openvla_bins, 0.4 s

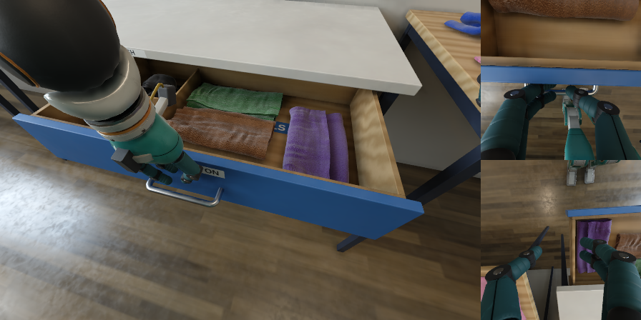R 287 -52 177, 0 63 78, -96 -22 17, 58, tips 0 -38 146, 12 37 147, -12 37 147. L -111 26 334, 5 47 88, 96 23 -17, 13, tips 0 16 145, 12 -15 146, -12 -15 146. Base. Head 17 52. Camera 1040, 0 -62 -78

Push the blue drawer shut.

128 128 128 128 128 128 118 128 128 128 128 128 128 128 128 128 135 108 144 131 129 126 30 128 128 128 128 128 128 128 128 128 128 128 128 128 128
